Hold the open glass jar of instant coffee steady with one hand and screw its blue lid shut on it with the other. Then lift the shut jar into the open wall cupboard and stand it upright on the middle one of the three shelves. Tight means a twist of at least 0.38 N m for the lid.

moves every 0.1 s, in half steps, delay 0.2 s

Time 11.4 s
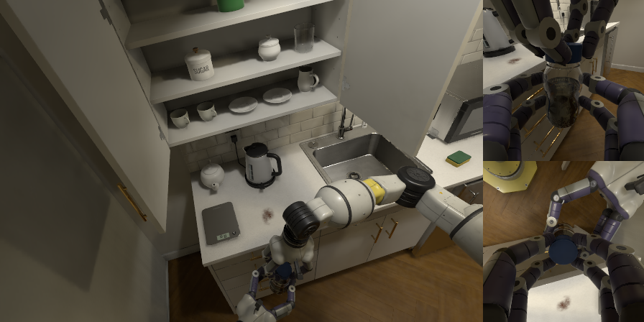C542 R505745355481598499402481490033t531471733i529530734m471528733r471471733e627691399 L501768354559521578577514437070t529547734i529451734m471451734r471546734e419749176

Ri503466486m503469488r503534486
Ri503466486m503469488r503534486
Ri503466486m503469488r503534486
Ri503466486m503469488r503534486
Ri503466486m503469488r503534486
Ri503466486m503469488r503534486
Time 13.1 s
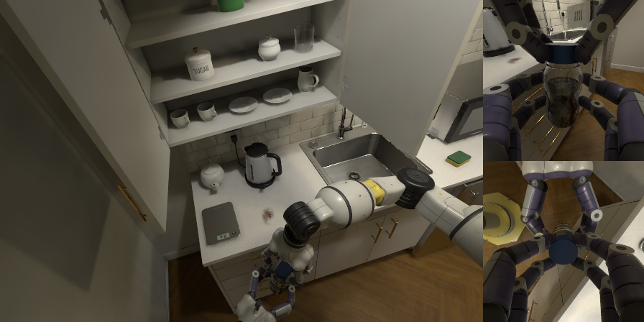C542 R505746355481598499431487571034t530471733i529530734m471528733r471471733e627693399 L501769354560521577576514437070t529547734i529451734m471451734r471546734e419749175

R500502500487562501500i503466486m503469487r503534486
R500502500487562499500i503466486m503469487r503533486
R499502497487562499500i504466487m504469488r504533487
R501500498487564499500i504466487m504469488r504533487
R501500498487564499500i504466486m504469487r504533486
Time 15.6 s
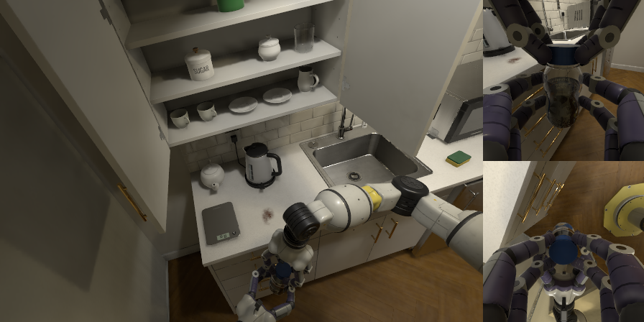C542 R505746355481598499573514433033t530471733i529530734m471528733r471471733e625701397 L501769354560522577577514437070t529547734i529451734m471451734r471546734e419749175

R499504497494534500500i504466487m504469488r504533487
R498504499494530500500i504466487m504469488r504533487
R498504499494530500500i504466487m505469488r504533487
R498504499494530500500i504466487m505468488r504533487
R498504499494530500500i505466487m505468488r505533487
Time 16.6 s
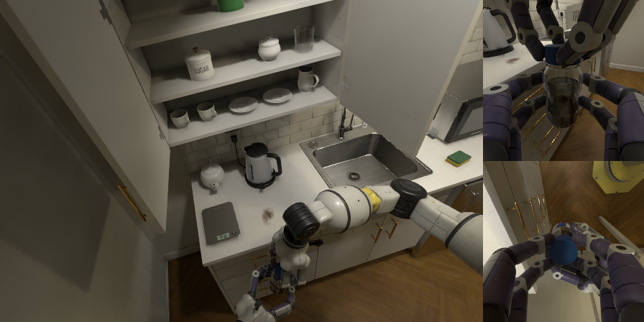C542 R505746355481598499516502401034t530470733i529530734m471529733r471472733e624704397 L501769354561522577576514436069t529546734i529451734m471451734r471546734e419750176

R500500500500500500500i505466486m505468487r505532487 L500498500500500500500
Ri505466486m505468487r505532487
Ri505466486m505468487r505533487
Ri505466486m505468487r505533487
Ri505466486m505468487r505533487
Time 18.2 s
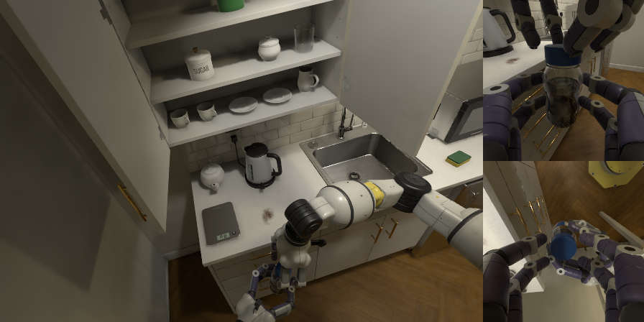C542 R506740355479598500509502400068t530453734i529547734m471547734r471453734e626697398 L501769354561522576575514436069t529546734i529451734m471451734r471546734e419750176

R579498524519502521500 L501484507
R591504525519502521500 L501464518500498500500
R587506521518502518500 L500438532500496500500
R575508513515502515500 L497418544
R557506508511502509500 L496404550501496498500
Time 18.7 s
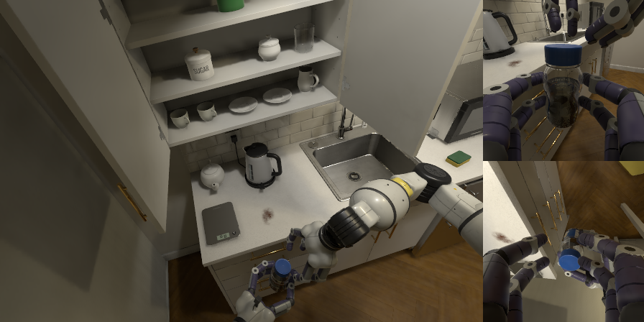C542 R523738361461590518504521402066t530454734i529546734m471546734r471454734e647697407 L501764357560522577576514437069t529546734i529451734m471451734r471546734e418749178

R542506504507500505500 L496400552503496499500e479460556
R523504501504500502500 L496400550503496499500e483462558
L496396552503494499500
L498398553501494498500
L496398552503494499500
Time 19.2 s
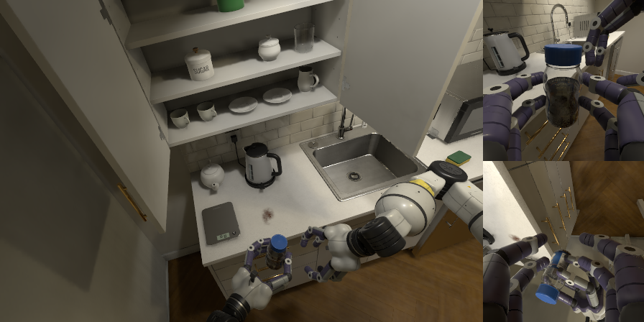C542 R535739363453584527501531405066t530454734i529546734m471546734r471454734e664701411 L500739371558521579578513439069t529546734i529451734m471451734r471546734e413739192

R501498498 L498398551503492499500
L498398551503492499500
L496396552503492497500
L496400552503492497500e499468565
R500500500 L496400550504492500500e500464563
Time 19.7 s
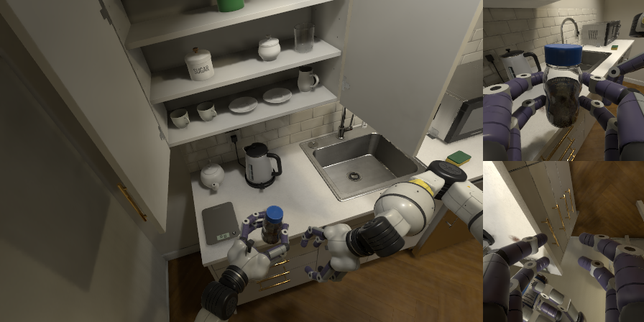C542 R535739363454585527501530405066t530454734i529546734m471546734r471454734e663700411 L499712385553521582582512444069t529546734i529451734m471451734r471546734e410731211

L496396550504492500500e503460566
L496400550503492499500
L496400550503490497500
L496400550503490497500
L496396550505490498500
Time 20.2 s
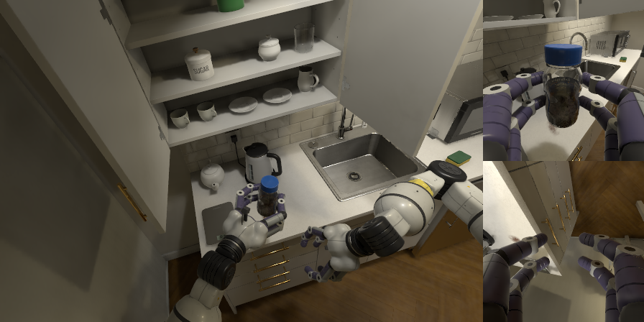C542 R535739363454585526501530405066t530454734i529546734m471546734r471454734e663700411 L498685399548519585585512449069t529546734i529451734m471451734r471546734e411720230

L496400550503490499500
L496398552503488497500
L496398550503488497500
L496398550505488498500
L495398550505488498500
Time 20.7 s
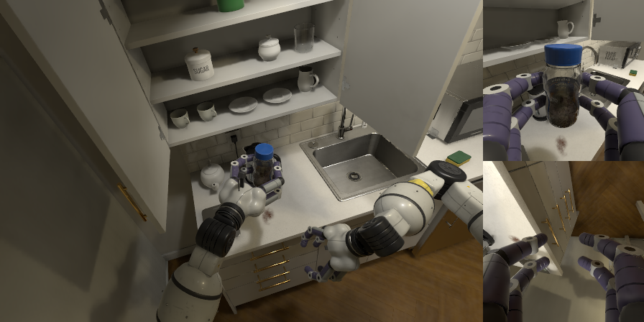C542 R535739363454585526501530405066t530454734i529546734m471546734r471454734e663700411 L497658414542518589589510456069t529546734i529451734m471451734r471546734e415708248

L495400550505486498500
L497398549503484497500
L498398547503484497500
L498396547505482498500
L495400548505482498500
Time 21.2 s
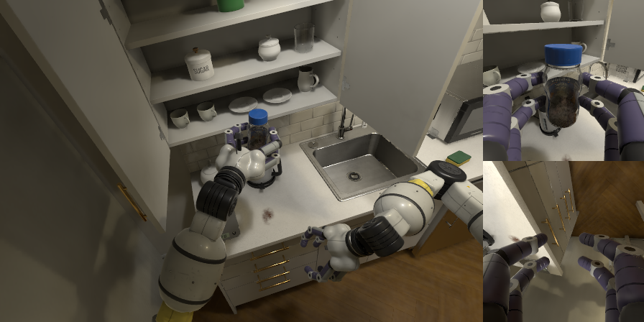C542 R535739363454585526501530405066t530454734i529546734m471546734r471454734e663700411 L496631428533516593593508465069t529546734i529451734m471451734r471546734e423691265

L498400547506480496500
L498396547506478496500
L501398546504474495500
L499398545505472493500
L501406539507470494500
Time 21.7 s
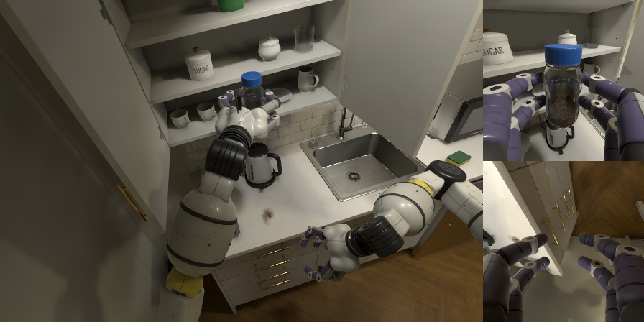C542 R535739363454585526501530405066t530454734i529546734m471546734r471454734e663700411 L494604441519513597598506480069t529546734i529451734m471451734r471546734e435672279

L502418533506470496500
L500434526506474496500
L501450520505480498500
L499472513504486500500
hold
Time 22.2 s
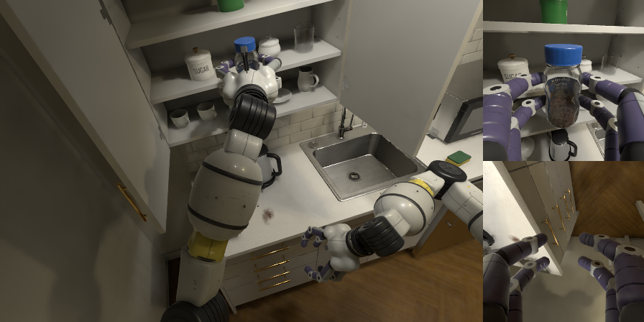C542 R535739363454585526501530405066t530454734i529546734m471546734r471454734e663700411 L494582451497511599600500503069t529546734i529451734m471451734r471546734e452652289

hold
hold
hold
hold
L498498516
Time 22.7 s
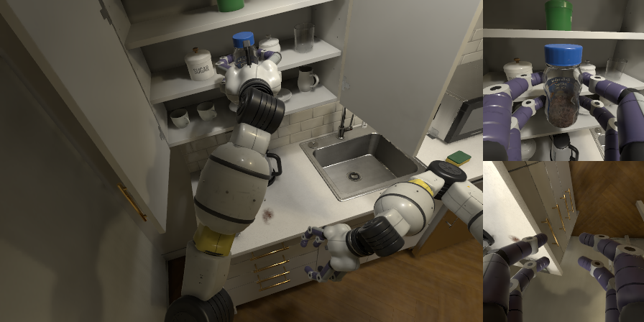C542 R535739363454585526501530405066t530454734i529546734m471546734r471454734e663700411 L493579452492509599600500508069t529546734i529451734m471451734r471546734e455649291

L494498536
L492498555
L490498565
L487496568
L484498569
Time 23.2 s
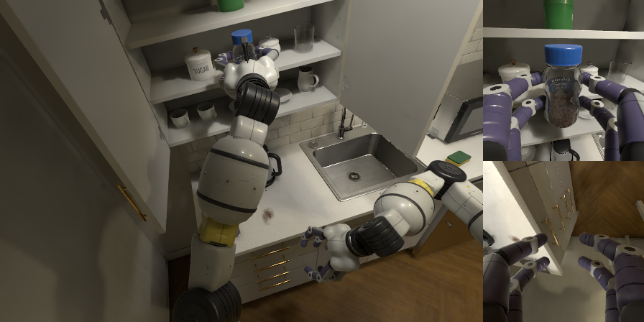C542 R535739363454585526501530405066t530454734i529546734m471546734r471454734e663700411 L492579461493510599600500507069t529546734i529451734m471451734r471546734e460647294

L483498569
L481498568
L483496562
L486496555
L488496545
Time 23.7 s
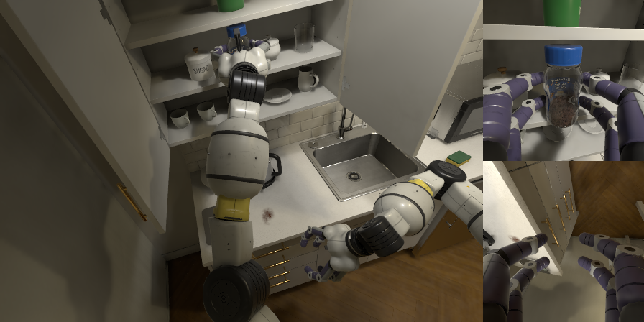C542 R535739363454585526501530405066t530454734i529546734m471546734r471454734e663700411 L487579480494510599600500506069t529546734i529451734m471451734r471546734e476642302

L493498534
L495502522
L497504512
L497506507
L500506504
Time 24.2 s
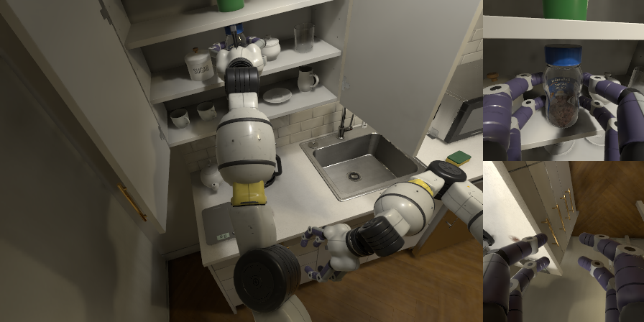C542 R535739363454585526501530405066t530454734i529546734m471546734r471454734e663700411 L485580489494509599600500506069t529546734i529451734m471451734r471546734e494636306

L501504503
hold
hold
Lt500487497i500520496m500521495r500482496
L501502503t499500500i500501500m500501500r500499500
L501500503t500502500i500498500m500498500r500502500
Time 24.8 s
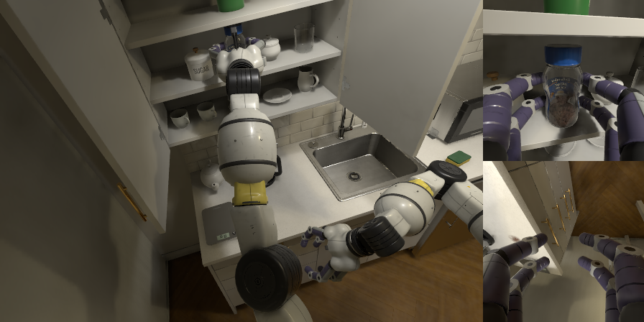C542 R535739363454585526501530405066t530454734i529546734m471546734r471454734e663700411 L484581490493509599600500507069t529546734i529451734m471451734r471546734e495636307

Lt500504500i500496500m500496500r500504500
L498500499t500511500i500491500m500491500r500511500
L499498493t500514500i500486500m500486500r500515501
L499498482t500510500i500490500m500490500r500511501
L502498468i500496500m500497500
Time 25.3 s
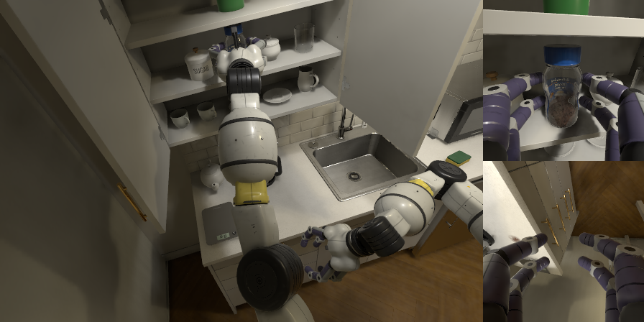C542 R535739363454585526501530405066t530454734i529546734m471546734r471454734e663700411 L485581490493509599600500507080t529552735i529446734m471446735r471551734e496636307

L502498447500502500500i500501500r500501500
R500500500 L504500428
L502500410e393538460
L504500400e401534457
L504500400
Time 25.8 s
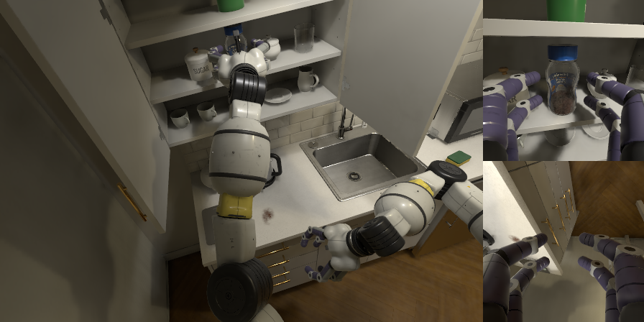C542 R535739363454585526501530405066t530454734i529546734m471546734r471454734e664700411 L485580479491508599600500509099t529562735i529437735m471438735r471562735e475643302

L504500402
L505498409
L503498424
L504500443
L502500460
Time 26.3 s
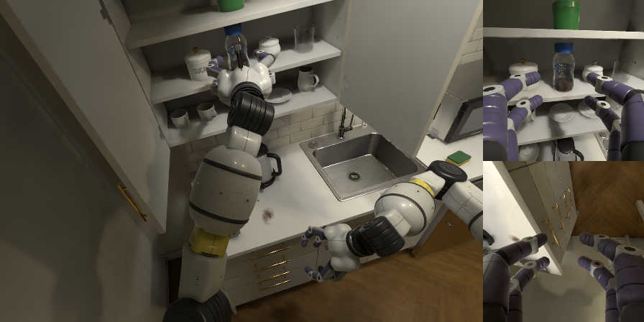C542 R535739363454585526501530405066t530454734i529546734m471546734r471454734e664700411 L487580452491507599600500509098t529562735i529438735m471438735r471562735e452651289

L501498481
hold
L499500502
hold
hold
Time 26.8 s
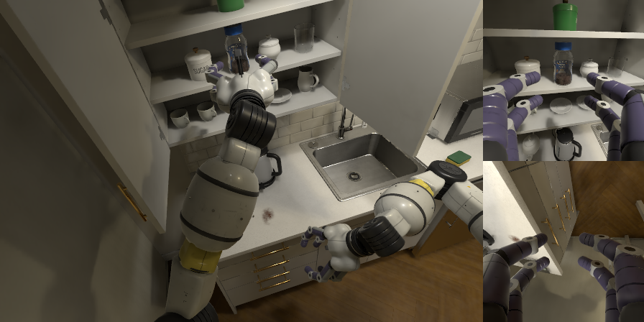C542 R535739363454585526501530405066t530454734i529546734m471546734r471454734e663700411 L488580443493508599600500507098t529562735i529438735m471438735r471562735e447651284

hold
hold
L500500500
hold
hold
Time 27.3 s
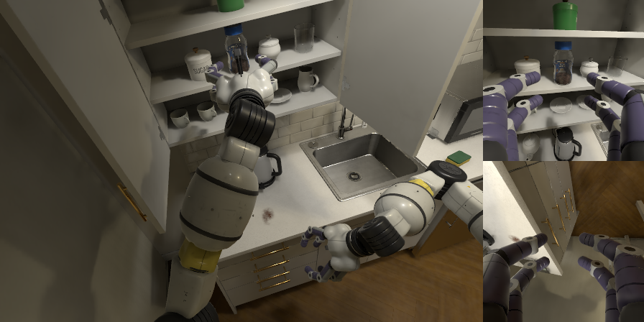C542 R535739363454585526501530405066t530454734i529546734m471546734r471454734e663700411 L488580443493509599600500507098t529562735i529438735m471438735r471562735e447651284

hold
hold
hold
hold
hold
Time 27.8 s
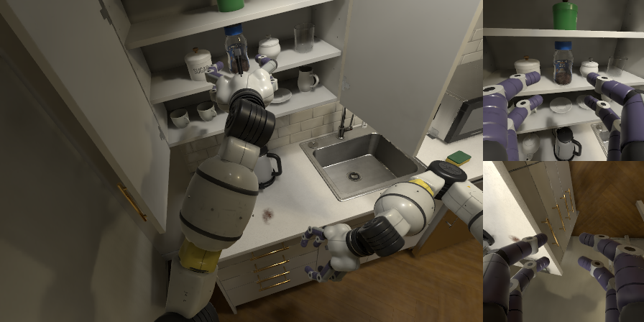C542 R535739363454585526501530405066t530454734i529546734m471546734r471454734e663700411 L488580443493509599600500507098t529562735i529438735m471438735r471562735e447651284

done
